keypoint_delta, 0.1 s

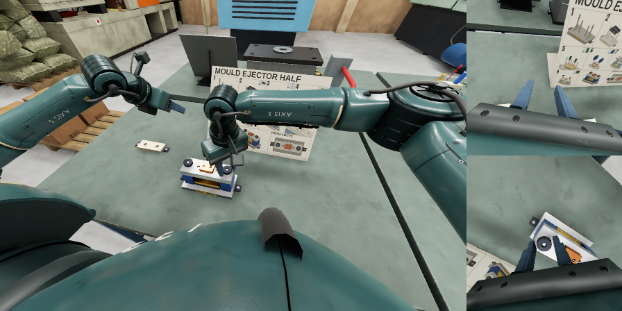R -19 373 278, 1 100 0, -84 1 -54, 34. L -191 279 459, 33 71 62, 88 0 -47, 42. Base. Head 13 48. Camera 1338, 0 75 66, 100 0 0

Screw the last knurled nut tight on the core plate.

R500500500474500477526500524 L500500500 B500500500
